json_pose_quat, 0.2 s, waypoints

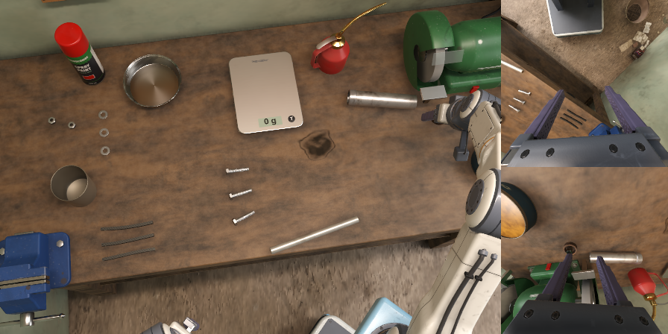R 467 -697 121, 18 -28 -94, 88 48 3, 47. L 622 43 235, 0 0 -100, 0 100 0, 80. Camera 542 -64 1210, 18 -24 -95, -80 -60 0
{"right": {"position": [0.467, -0.697, 0.121], "rotation": [0.153, 0.504, 0.847, -0.076], "gripper": 0.047}, "left": {"position": [0.622, 0.043, 0.235], "rotation": [0.000, 0.000, -1.000, 0.000], "gripper": 0.080}}

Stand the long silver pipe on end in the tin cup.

{"right": {"position": [0.488, -0.668, 0.137], "rotation": [0.150, 0.636, 0.751, -0.094], "gripper": 0.057}}
